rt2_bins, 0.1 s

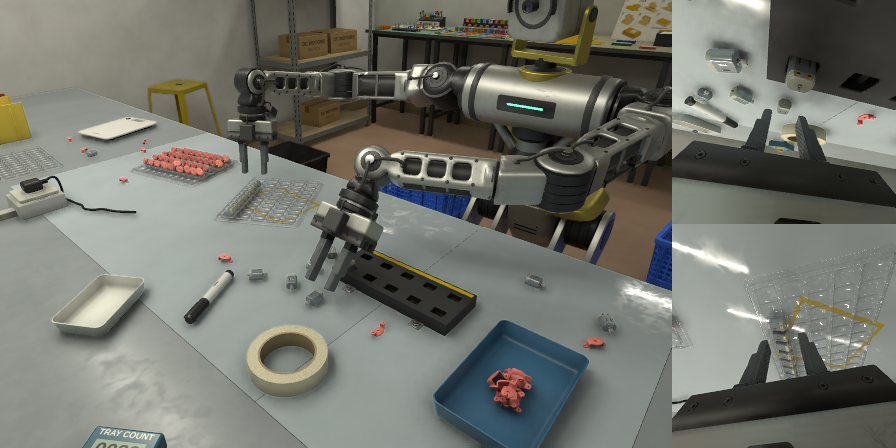R 406 -530 62, 15 10 -98, -52 85 0, 40. L 608 -97 40, 65 0 -76, 0 100 0, 34. Base. Camera 1046 352 486, -64 -60 -48, -68 73 -2

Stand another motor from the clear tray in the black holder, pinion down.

0 128 127 124 128 128 128 163 128 128 128 128 128 128 176 128 128 128
